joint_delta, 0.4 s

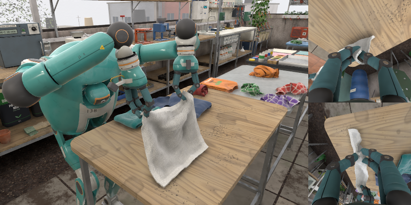R joints 112 53 -48 88 90 -103 -118, 574 -101 1024, 17 17 -97, -98 4 -17, 1, tips 0 -9 144, 12 10 146, -12 9 146. L joints 117 53 -56 84 -87 102 110, 578 104 1020, 13 -11 -99, 63 78 0, 0, tips 0 5 142, 12 -5 145, -12 -8 145. Torso joints 382. Base. Camera 1024 -510 1317, -65 65 -39, 71 70 -1

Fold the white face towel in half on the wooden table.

R496494508497494495499499t500509496i500493498m500494498 L500498501496501502498500t500483491i500513493m500516492 T503 B500500500
